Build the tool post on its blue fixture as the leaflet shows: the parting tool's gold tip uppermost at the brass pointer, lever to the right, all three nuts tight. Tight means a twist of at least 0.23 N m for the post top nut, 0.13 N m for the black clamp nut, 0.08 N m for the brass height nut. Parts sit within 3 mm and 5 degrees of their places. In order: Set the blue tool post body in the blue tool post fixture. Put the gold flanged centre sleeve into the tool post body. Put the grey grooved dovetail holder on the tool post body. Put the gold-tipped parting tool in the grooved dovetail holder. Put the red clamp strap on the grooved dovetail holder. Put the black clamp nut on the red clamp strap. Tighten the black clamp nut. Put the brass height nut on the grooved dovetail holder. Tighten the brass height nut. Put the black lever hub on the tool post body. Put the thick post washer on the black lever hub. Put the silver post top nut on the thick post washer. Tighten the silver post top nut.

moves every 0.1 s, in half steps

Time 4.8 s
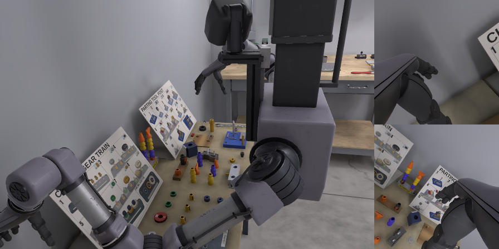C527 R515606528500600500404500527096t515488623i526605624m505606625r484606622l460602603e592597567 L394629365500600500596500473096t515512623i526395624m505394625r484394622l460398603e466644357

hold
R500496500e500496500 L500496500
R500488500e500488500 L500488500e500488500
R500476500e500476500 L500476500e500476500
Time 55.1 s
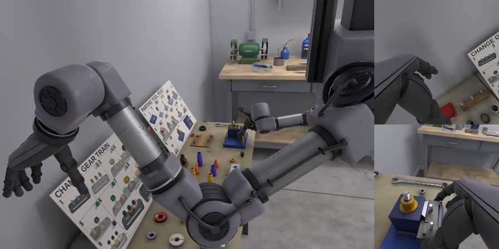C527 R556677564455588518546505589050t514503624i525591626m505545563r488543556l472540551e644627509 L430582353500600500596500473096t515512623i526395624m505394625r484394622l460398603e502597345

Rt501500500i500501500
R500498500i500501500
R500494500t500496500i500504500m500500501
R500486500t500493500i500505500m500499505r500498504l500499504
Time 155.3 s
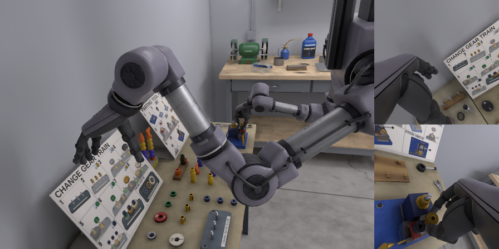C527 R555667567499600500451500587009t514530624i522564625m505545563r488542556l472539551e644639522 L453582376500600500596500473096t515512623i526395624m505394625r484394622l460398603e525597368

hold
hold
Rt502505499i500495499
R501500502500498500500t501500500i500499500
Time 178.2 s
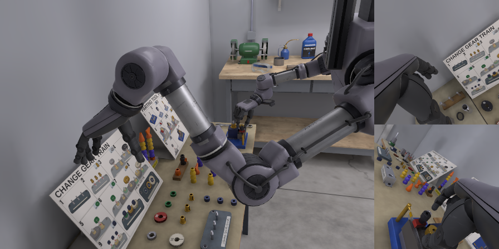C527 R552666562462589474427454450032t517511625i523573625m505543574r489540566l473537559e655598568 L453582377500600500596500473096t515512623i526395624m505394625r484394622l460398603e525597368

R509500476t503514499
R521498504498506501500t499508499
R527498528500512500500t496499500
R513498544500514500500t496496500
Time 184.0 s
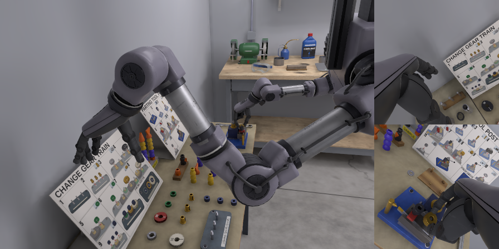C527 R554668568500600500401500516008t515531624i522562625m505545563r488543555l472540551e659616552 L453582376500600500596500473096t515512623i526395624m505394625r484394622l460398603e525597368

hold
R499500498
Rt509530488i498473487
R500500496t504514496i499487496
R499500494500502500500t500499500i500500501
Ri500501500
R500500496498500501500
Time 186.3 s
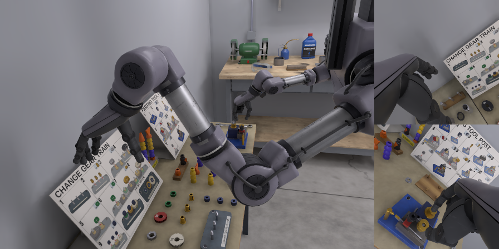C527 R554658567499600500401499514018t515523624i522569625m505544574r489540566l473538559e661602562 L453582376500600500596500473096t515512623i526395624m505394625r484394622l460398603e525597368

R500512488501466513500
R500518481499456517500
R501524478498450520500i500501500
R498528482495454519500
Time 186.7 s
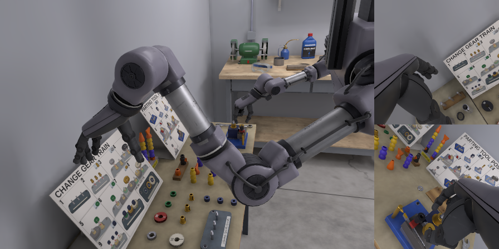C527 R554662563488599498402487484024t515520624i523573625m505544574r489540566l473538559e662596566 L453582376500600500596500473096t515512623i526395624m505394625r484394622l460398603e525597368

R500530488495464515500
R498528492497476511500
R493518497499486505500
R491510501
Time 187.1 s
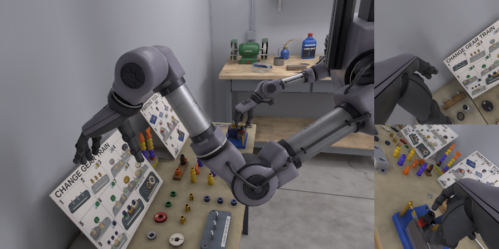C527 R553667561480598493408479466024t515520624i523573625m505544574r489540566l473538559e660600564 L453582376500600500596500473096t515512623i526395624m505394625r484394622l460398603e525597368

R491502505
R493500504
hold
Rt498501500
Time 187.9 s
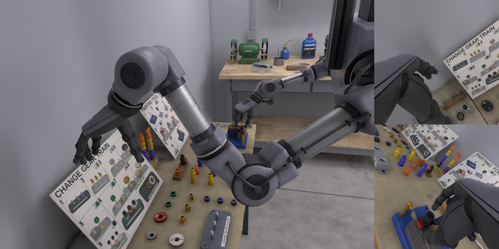C527 R553667561480598493408479466024t515519624i523573625m505544574r489540566l473538559e660598565 L453582376500600500596500473096t515512623i526395624m505394625r484394622l460398603e525597368

hold
R500500500t501500500
R498500501
R495502503
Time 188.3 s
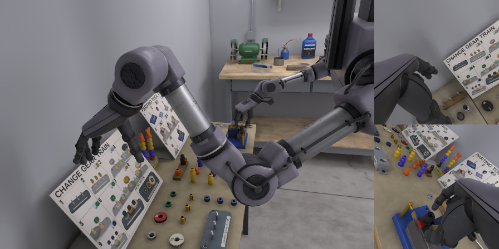C527 R553667561480598493408479466024t515520624i523573625m505544574r489540566l473538559e660598565 L453582376500600500596500473096t515512623i526395624m505394625r484394622l460398603e525597368

R493504507
R493504507
R491502505
R492500502
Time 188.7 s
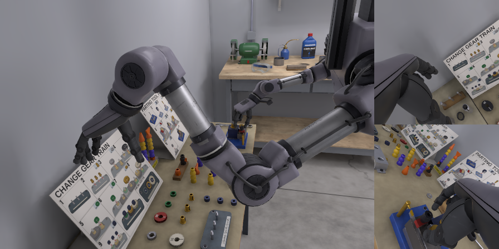C527 R552667562481598493408479466025t517518624i523573625m505544574r489540566l473538559e659601564 L453582376500600500596500473096t515512623i526395624m505394625r484394622l460398603e525597368

R493500504t497501500
hold
hold
Rt496503499
R497502502t496504499
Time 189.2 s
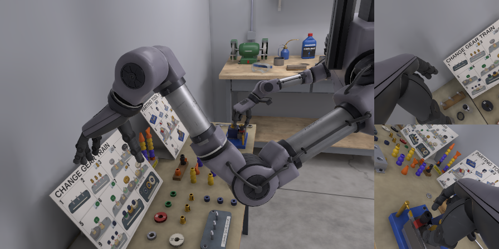C527 R551667562481598493408479466026t517517624i523573625m505544574r489540566l473538559e659602563 L453582376500600500596500473096t515512623i526395624m505394625r484394622l460398603e525597368

hold
R497500502t495504500
Rt495501500i500503500
R506496499t495498500i501506500
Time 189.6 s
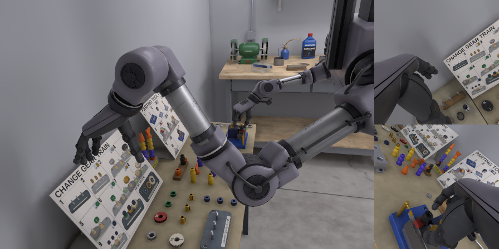C527 R551667562481598493408479466027t516517624i523575625m505544574r489540566l473538559e659602563 L453582376500600500596500473096t515512623i526395624m505394625r484394622l460398603e525597368

R513492494t495498500
R511484495500500500500t496497500
R503474498500500500500t500498500
R490464506505500501500t503498500
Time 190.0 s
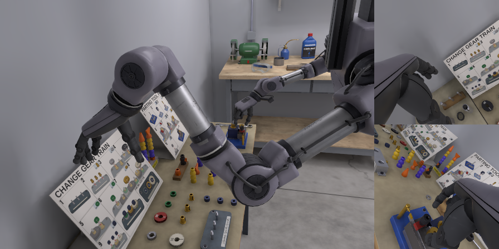C527 R553663562480598493408479466032t512514624i523579625m505544574r489540566l473538559e660594568 L453582376500600500596500473096t515512623i526395624m505394625r484394622l460398603e525597368

R476460519514498503500
R456472536520498506500
R438484552527496507500t501500500
R426500559530496507500
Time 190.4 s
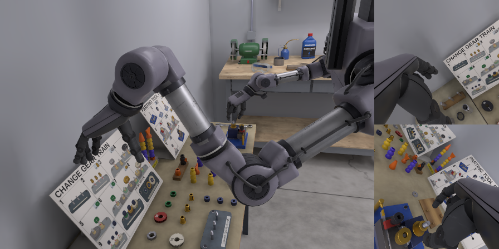C527 R543658571477597508410482461033t514513624i523579625m505544574r489540566l473538559e656600566 L453582376500600500596500473096t515512623i526395624m505394625r484394622l460398603e525597368

R419506563533496508500
R419514566533496508500
R420518565531496509500
R422524564531498509500
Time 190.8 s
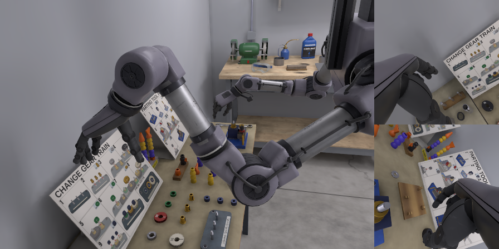C527 R526661585470591528412485455033t515514624i523579625m505544574r489540566l473538559e637620554 L453582376500600500596500473096t515512623i526395624m505394625r484394622l460398603e525597368

R422528564532498511500
R424536563532496511500
R427542561531496512500
R440548548528498511500
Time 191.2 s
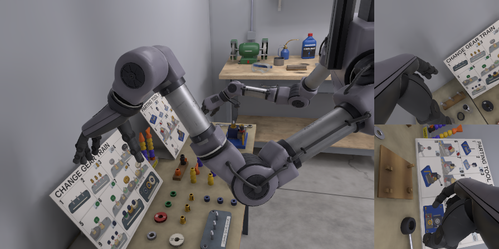C527 R510668599462581545414488449033t515514624i523579625m505544574r489540566l473538559e617626547 L453582376500600500596500473096t515512623i526395624m505394625r484394622l460398603e525597368

R456552539524498509500
R473550526518498506500
R487538513509500504500
R496524505
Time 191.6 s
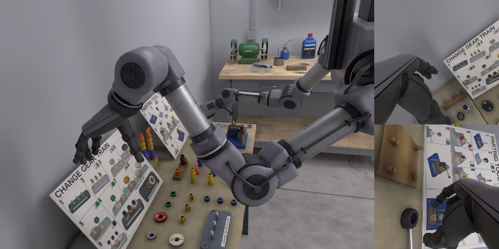C527 R505676603459575552415490448033t515514624i523579625m505544574r489540566l473538559e606626544 L453582376500600500596500473096t515512623i526395624m505394625r484394622l460398603e525597368

hold
hold
hold
R503514501
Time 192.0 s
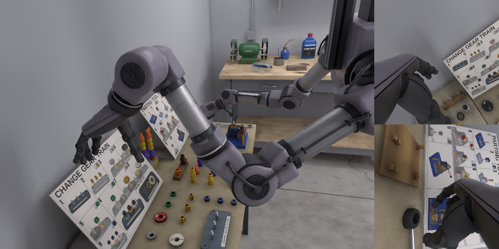C527 R504677604459574553415490448033t515514624i523579625m505544574r489540566l473538559e606626544 L453582376500600500596500473096t515512623i526395624m505394625r484394622l460398603e525597368

R503528501
R502536499
R500536500
R500534500
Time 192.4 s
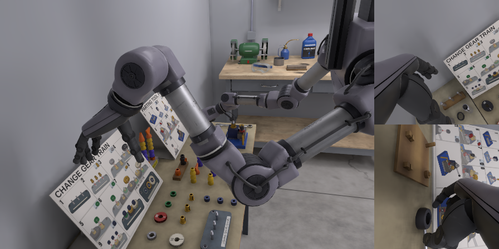C527 R505684604459575553415491448033t515514624i523579625m505544574r489540566l473538559e603625543 L453582376500600500596500473096t515512623i526395624m505394625r484394622l460398603e525597368

R500524500
R499514498
hold
hold
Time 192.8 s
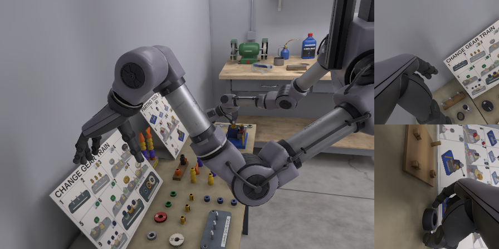C527 R505687603459574553415490448033t515514624i523579625m505544574r489540566l473538559e602625542 L453582376500600500596500473096t515512623i526395624m505394625r484394622l460398603e525597368

hold
Rt500504500i499497500
Rt500507500i499493500
Rt500510500i499490500
Rt500511500i499489500
Rt501503499i500497499
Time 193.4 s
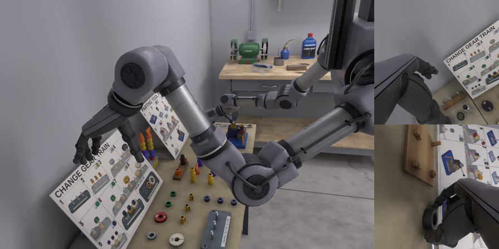C527 R505687603459575553415490448023t514520625i523572626m505544574r489540566l473538559e602625543 L453582376500600500596500473096t515512623i526395624m505394625r484394622l460398603e525597368

Rt501511497i499489497m500500498r500500497l500500498
Rt502520494i498481494m500500497
Rt502522494i498480494m500500497r500500497l500500497
Rt503523495i498478494m500500497r500500497
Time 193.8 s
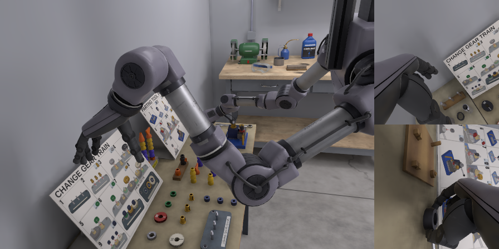C527 R505687603459575553415490448021t513522624i523572625m505544571r489540563l473538557e602625543 L453582376500600500596500473096t515512623i526395624m505394625r484394622l460398603e525597368

Rm500500497l500500498
Rm500500497r500500497l500500498
Ri498478493m500500497r500500497l500500498
hold
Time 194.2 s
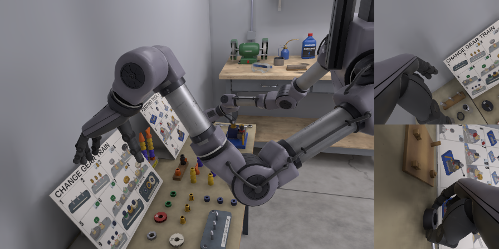C527 R505687603459575553415490448021t513522624i523572625m505544567r489540559l473538554e602625543 L453582376500600500596500473096t515512623i526395624m505394625r484394622l460398603e525597368

R501492502t504522494m500500497r500501497l500501498
R500480500
R505462497
R509448492m500501498r500501499l500501498
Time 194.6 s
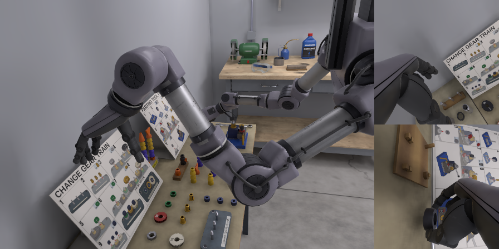C527 R505682603459575553415491448021t514522624i523571625m505544564r488541557l473539553e604626543 L453582376500600500596500473096t515512623i526395624m505394625r484394622l460398603e525597368

R524438481500502500500
R537428468
R553430456500502500500
R562436448501502502500
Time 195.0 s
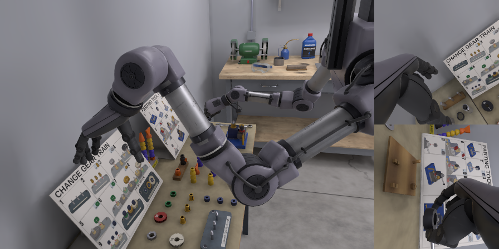C527 R514667596460575553414491449021t514522624i523571625m505545563r488542556l472539551e620629543 L453582376500600500596500473096t515512623i526395624m505394625r484394622l460398603e525597368

R570446438501502502500
R576452433500502500500
R578462431500504500500
R579470430
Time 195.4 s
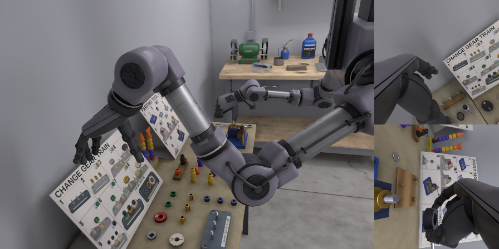C527 R528659584461574555413491451021t514522624i523571625m505545563r488542556l472539551e643628544 L453582376500600500596500473096t515512623i526395624m505394625r484394622l460398603e525597368

R577480434498502501500
R570490441
R551502457500502500500
R535512469
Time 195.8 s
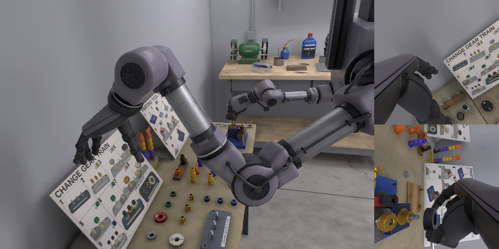C527 R543656571462574555412490453021t514522624i523571625m505545563r488542556l472539551e660622544 L453582376500600500596500473096t515512623i526395624m505394625r484394622l460398603e525597368

R520514483t505522494r500501500l500501500
hold
R502502499
hold
hold
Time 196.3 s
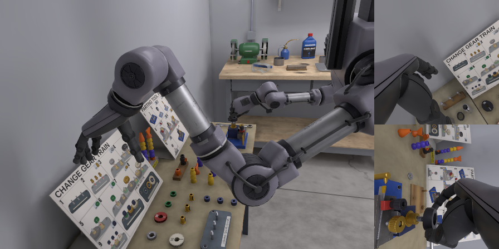C527 R544658569462574555413490453022t515521624i523571625m505545563r488543556l472540551e663623542 L453582376500600500596500473096t515512623i526395624m505394625r484394622l460398603e525597368

R500502500501498502500
R501502502505492504500
R503504501507492503500
R501508502
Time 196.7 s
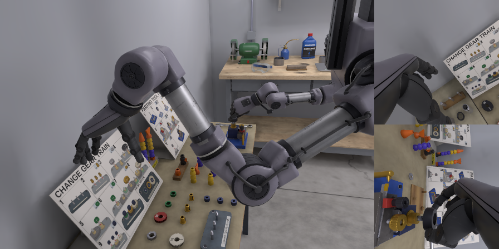C527 R545658569458572556415490449022t515521624i523571625m505545563r488543556l472540551e664622543 L453582376500600500596500473096t515512623i526395624m505394625r484394622l460398603e525597368

R499510498501498502500
R500510500
R500510500
R500510500
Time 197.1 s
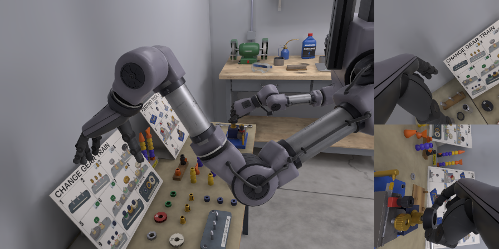C527 R545661569457571556415490448022t515521624i523571625m505545563r488543556l472540551e664623541 L453582376500600500596500473096t515512623i526395624m505394625r484394622l460398603e525597368

R500508500
R500510500
R500510500
R499510498
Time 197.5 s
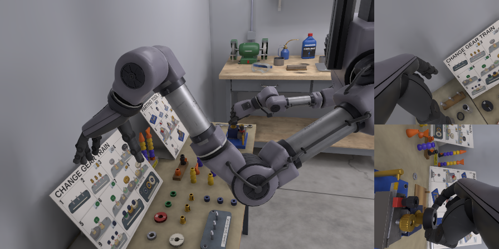C527 R545663569457571556415490448022t515521624i523571625m505545563r488543556l472540551e663624539 L453582376500600500596500473096t515512623i526395624m505394625r484394622l460398603e525597368

R500510500
R500510500
R500512500
R500510500
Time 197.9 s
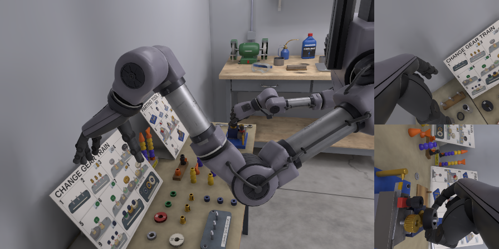C527 R544665569457571556415490448022t515521624i523571625m505545563r488543556l472540551e663626538 L453582376500600500596500473096t515512623i526395624m505394625r484394622l460398603e525597368

R500510500
R500510500
R500510500
R500510500
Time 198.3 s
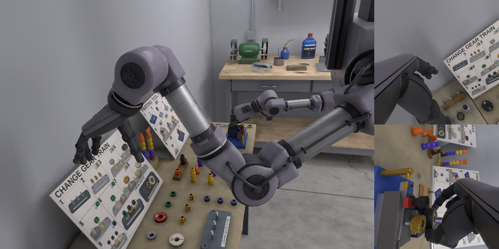C527 R544667569457571556415490448022t515521624i523571625m505545563r488543556l472540551e662627536 L453582376500600500596500473096t515512623i526395624m505394625r484394622l460398603e525597368

R500506500
R500500500
hold
hold
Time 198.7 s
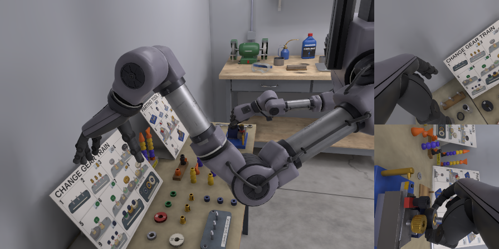C527 R544668569457571556415490448022t515521624i523571625m505545563r488543556l472540551e662627536 L453582376500600500596500473096t515512623i526395624m505394625r484394622l460398603e525597368

R500500500
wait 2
Rt502519496i498481495
R500500500500502500500t501508499i499492499
Rt500499500i500501500
R500500500500500500500
hold
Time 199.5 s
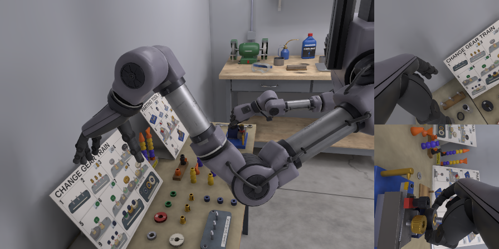C527 R544668569458571556415490449025t514519624i523573626m505545563r488543556l472540551e662627536 L453582376500600500596500473096t515512623i526395624m505394625r484394622l460398603e525597368

R500498500t501500500i500501500
R500494500t500498500i500502500
R500486500t500497500i500503500
R500476500t500497500i500502500
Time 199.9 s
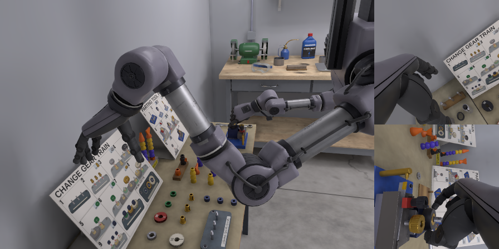C527 R544666569458571556415490449027t514518624i523575625m505545563r488543556l472540551e663626537 L453582376500600500596500473096t515512623i526395624m505394625r484394622l460398603e525597368

R500470500m500499504r500499504l500499503
R500468500m500498507r500499505l500499504
R500468500m500498507r500499505l500499504
R500480500m500500506r500499505l500499504
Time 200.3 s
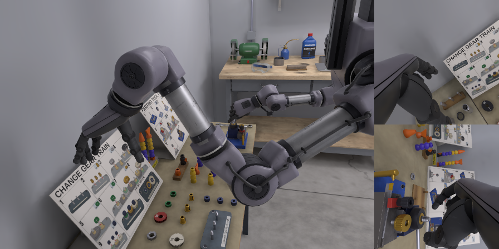C527 R544660569458571556415490449029t515516624i523576625m505543569r488542561l473539555e664623541 L453582376500600500596500473096t515512623i526395624m505394625r484394622l460398603e525597368

Rt500501500m500501504r500499504l500499504
Rm500501503r500499504
R500500500l500499502
Ri500501500m500500501
Rt500497501i500505501
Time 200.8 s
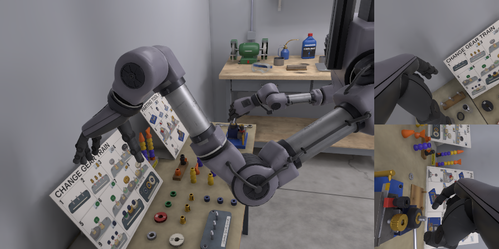C527 R544659569458571556415490449028t515516624i523576625m505544574r489540566l473538559e664622542 L453582376500600500596500473096t515512623i526395624m505394625r484394622l460398603e525597368

Rt500488501i501514502
Rt500479500i502521500
Rt501476498i502520499
Ri502515497
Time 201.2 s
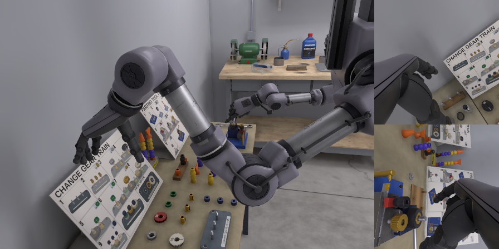C527 R544659569458571556415490449059t515496625i525597626m505543574r489540566l473537559e664622542 L453582376500600500596500473096t515512623i526395624m505394625r484394622l460398603e525597368

hold
Rt500497499i500503499
hold
hold
R493490497497500495500t500506501i500494501
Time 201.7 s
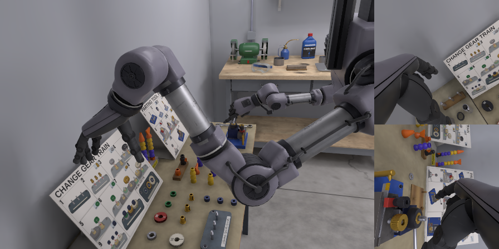C527 R544659569458571556415490449072t515488623i526605624m505543574r489540566l473537559e664622542 L453582376500600500596500473096t515512623i526395624m505394625r484394622l460398603e525597368

R483484492490500492500t500510501i499490501
R467482485483500487500t500512501i499489501
R458492477478500483500t500511499i499490499
R445500468473500479500t500511494i499490494
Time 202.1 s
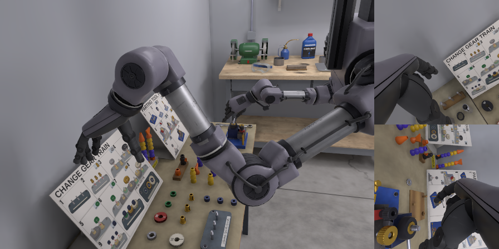C527 R539657566464580548414492450052t515501624i525592625m505543574r489540566l473537559e655626543 L453582376500600500596500473096t515512623i526395624m505394625r484394622l460398603e525597368

R439508465472500477500t500511489i499490489
R436514464472500477500t500510486i499490487
R436520464470500478500t500510490i499491490
R438530463470500478500t500505498i500498498
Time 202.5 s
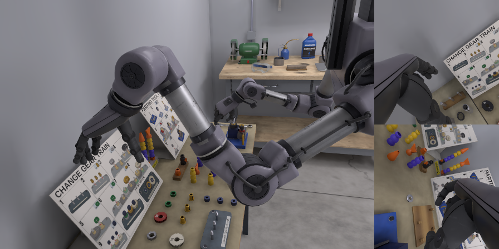C527 R527660558478593530413495451030t516515610i524577611m505543574r489540566l473537559e631635534 L453582376500600500596500473096t515512623i526395624m505394625r484394622l460398603e525597368

R436538464472500477500t500502500i500498499m500500499r500500499l500500499
R439548465472500477500t500503499i500500499m500500501r500499500l500500501
R441556465471500480500t500501498i500497498
R454562474475500482500t500501498i500497499m500500501r500500501l500500501
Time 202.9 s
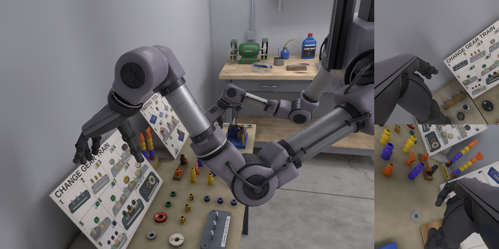C527 R514670550493599509413499451026t516519609i524576610m505543574r489540566l473537560e609636526 L453582376500600500596500473096t515512623i526395624m505394625r484394622l460398603e525597368

R469560484483502487500i500499499
R483552492490502492500t500504499i500497499m500500498r500501499l500500499
R492540495495500496500t500501500i500499500m500500499r500500499
R499520498t500501500i500499500
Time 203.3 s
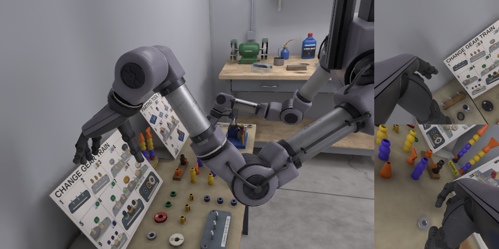C527 R510681547501600500412501452022t516521608i523573609m505543573r489540565l473537559e601635524 L453582376500600500596500473096t515512623i526395624m505394625r484394622l460398603e525597368

Rt500503500i500497500m500500498r500500498l500501498
Rt500500501i500499500m500500501r500500501l500500501
Rl500500501
R498502501t500499500
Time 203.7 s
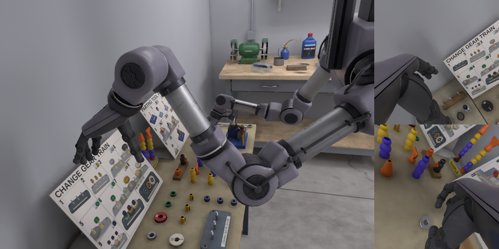C527 R510682547501600500413501452021t516521609i523571609m505543574r489540566l473538559e601635524 L453582376500600500596500473096t515512623i526395624m505394625r484394622l460398603e525597368

R500514500
R500526500
R502534499
R500536500
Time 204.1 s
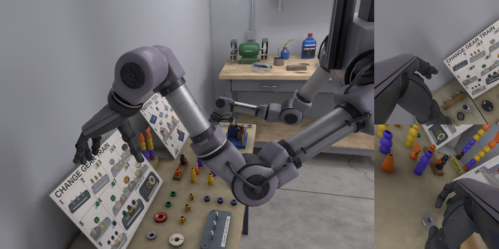C527 R510687547501600500413501452021t516521608i523571609m505543574r489540566l473538560e600635523 L453582376500600500596500473096t515512623i526395624m505394625r484394622l460398603e525597368

R500532500
R500524500
R500512500
hold
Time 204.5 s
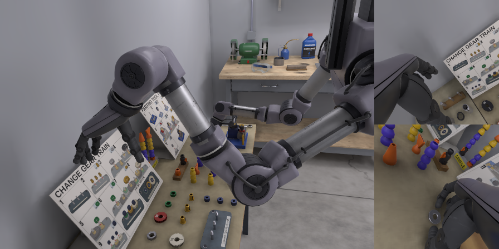C527 R510692547501600500413501452021t516521608i523571609m505543574r489540566l473538560e600635523 L453582376500600500596500473096t515512623i526395624m505394625r484394622l460398603e525597368

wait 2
Rt500504500i500497500
Rt500505500i500496500
Ri500496500
Ri500496500
